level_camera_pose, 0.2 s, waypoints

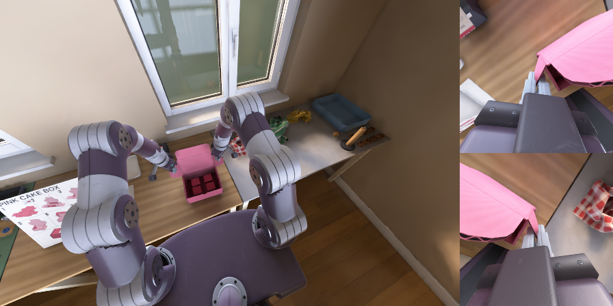R -63 704 481, -15 98 9, 47 -1 88, 10. L -299 705 400, 8 99 15, 91 -1 -42, 9. Base. Camera 1677, 0 81 59, 100 0 0
R484676370485598509547499588010 L425676350508599515591499458009 B500500500

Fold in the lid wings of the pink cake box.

R482676367488598514575500566010 L429676349502599517600499493009
